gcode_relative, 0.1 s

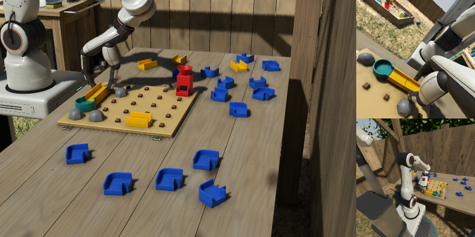R 354 -44 42, 1 -1 -100, -100 -3 -1, 20, tips 22 38 176, 22 94 178, 9 64 89, -15 61 80, -31 59 72. Base. Camera 971 -1283 545, -26 87 -42, 96 28 -1

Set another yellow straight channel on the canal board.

G91 G1 X0.6 Y0.1 Z-1.0 A0.0 B0.0 C0.0 S5.5
M100 (thumb) -0.7 -8.5 1.3
M100 (index) -1.9 8.1 1.4
